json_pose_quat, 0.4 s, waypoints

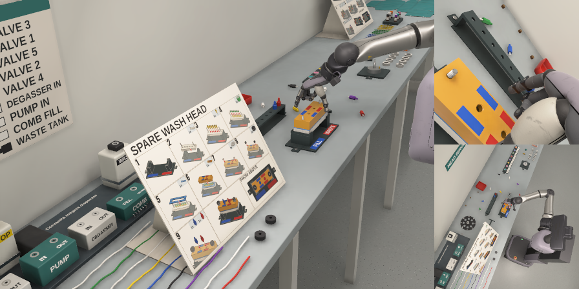R 476 -257 100, 0 -1 -100, 100 2 0, 60, tips 12 -10 103, 13 89 104, 5 37 63, -9 33 55. Base. Camera -52 1092 711, 49 -75 -45, -85 -53 -5
{"arm": {"position": [0.476, -0.257, 0.100], "rotation": [0.004, 0.698, 0.716, -0.006], "gripper": 0.060, "thumb": [0.012, -0.010, 0.103], "index": [0.013, 0.089, 0.104], "middle": [0.005, 0.037, 0.063], "ring": [-0.009, 0.033, 0.055]}, "base": [0.000, 0.000, 0.000]}

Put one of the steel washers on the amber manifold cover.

{"arm": {"position": [0.478, -0.308, 0.120], "rotation": [0.001, 0.825, 0.565, -0.006], "gripper": 0.029, "thumb": [0.013, 0.011, 0.090], "index": [0.013, 0.066, 0.091], "middle": [0.005, 0.036, 0.063], "ring": [-0.009, 0.033, 0.056]}, "base": [0.000, 0.001, 0.000]}
